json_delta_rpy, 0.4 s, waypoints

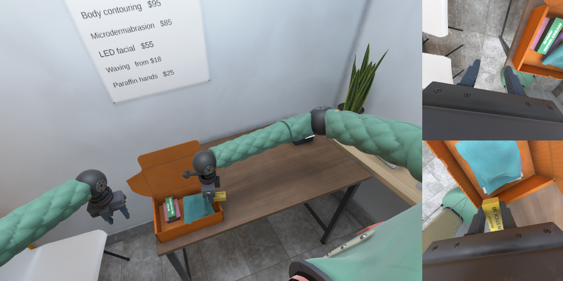R 591 136 138, 0 0 -100, 93 -36 0, 29. L 622 494 195, 0 0 -100, -9 -100 0, 50. Base. Camera 100 245 856, 74 -22 -64, -37 -92 -12

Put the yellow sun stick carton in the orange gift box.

{"right": {"position": {"x": 6.0, "y": 163.0, "z": -4.2}, "rotation": {"roll": -0.1, "pitch": 0.1, "yaw": 14.9}, "grip": 0.24}, "left": {"position": {"x": 0.1, "y": 0.0, "z": 0.0}}}
